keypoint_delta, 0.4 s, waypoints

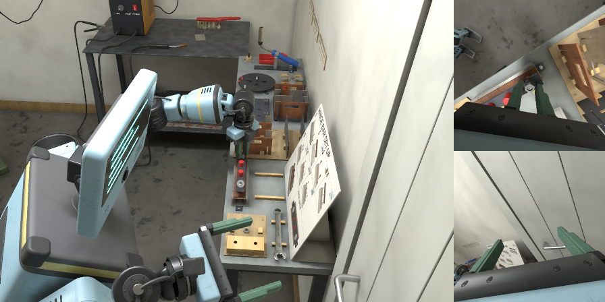R 60 567 449, 92 7 39, 36 29 -89, 110. L 65 917 1169, 1 100 0, 75 -1 67, 25. Base. Camera 1827, 1 61 79, 100 -1 0

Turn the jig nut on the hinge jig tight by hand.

R500500500 L500500500481500483518500517 B500500500
